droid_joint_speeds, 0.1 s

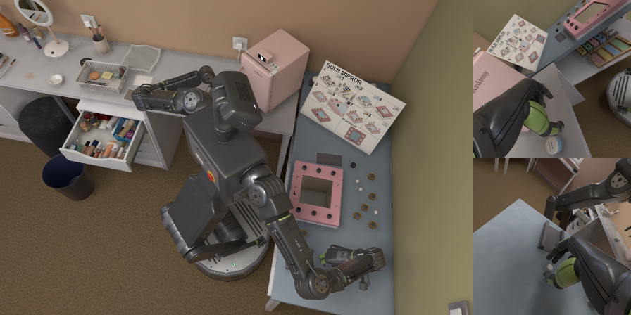R joints -27 70 8 86 99 -100 -139, 192 -495 42, -3 3 -100, -64 77 5, 25, tips 15 27 124, 24 66 126, 6 66 125, -10 40 66, -21 39 59. L joints -52 49 43 136 79 -64 -28, 253 339 138, -1 0 -100, -78 63 0, 37, tips 15 -12 124, 15 -82 125, 6 -44 74, -9 -41 66, -21 -39 60. Torso joints 443. Base. Camera -281 -530 1441, 27 41 -87, 84 -55 0

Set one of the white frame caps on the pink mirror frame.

[0.00, 0.00, 0.00, 0.00, 0.00, 0.00, 0.00, 0.77, -0.008, -0.036, 0.008, 0.000, 0.030, 0.010, 0.000, 0.018, 0.010, 0.000, 0.000, 0.000, 0.000, 0.000, 0.000, 0.00, 0.00, 0.00, 0.00, 0.00, 0.00, 0.00, 0.62, 0.000, 0.000, 0.000, 0.000, 0.000, 0.000, 0.000, 0.000, 0.000, 0.000, 0.000, 0.000, 0.000, 0.000, 0.000, 0.000, 0.000, 0.000, 0.00]
